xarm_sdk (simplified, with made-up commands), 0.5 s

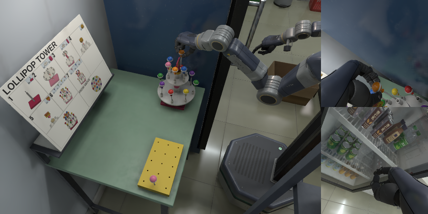R 261 -311 855, -2 -21 -98, 100 -7 0, 0, tips 33 78 95, 29 110 122, 6 40 64, -10 37 59, -22 38 55. L 595 123 1051, 37 0 -93, -84 41 -34, 16, tips 15 -31 124, 24 -62 125, 6 -61 126, -10 -43 56, -22 -42 51. Base. Camera 303 864 1652, 30 -55 -78, -89 -46 -1
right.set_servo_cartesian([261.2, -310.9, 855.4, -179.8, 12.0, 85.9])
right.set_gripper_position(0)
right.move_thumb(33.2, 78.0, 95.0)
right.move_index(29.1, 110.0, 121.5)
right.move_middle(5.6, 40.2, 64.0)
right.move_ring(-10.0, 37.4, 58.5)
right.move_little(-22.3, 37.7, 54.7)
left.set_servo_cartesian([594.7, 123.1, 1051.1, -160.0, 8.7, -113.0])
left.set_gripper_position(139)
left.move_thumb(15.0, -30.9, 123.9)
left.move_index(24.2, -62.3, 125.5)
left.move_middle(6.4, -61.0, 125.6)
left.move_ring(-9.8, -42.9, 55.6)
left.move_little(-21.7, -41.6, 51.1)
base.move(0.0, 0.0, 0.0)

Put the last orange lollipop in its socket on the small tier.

right.set_servo_cartesian([261.2, -310.9, 855.4, -179.9, 12.0, 85.9])
right.move_thumb(33.2, 78.1, 94.6)
right.move_index(28.3, 109.2, 121.9)
right.move_middle(5.7, 40.7, 64.0)
right.move_ring(-10.0, 37.4, 58.9)
right.move_little(-22.1, 37.8, 54.8)
left.set_servo_cartesian([596.9, 123.8, 1039.0, -160.0, 8.7, -113.0])
left.set_gripper_position(7)
left.move_thumb(17.9, -44.9, 119.9)
left.move_index(22.2, -52.3, 122.5)
left.move_middle(5.6, -56.0, 123.6)
left.move_ring(-10.0, -42.7, 55.5)
left.move_little(-21.2, -41.1, 51.5)
base.move(-0.1, -0.2, 0.0)
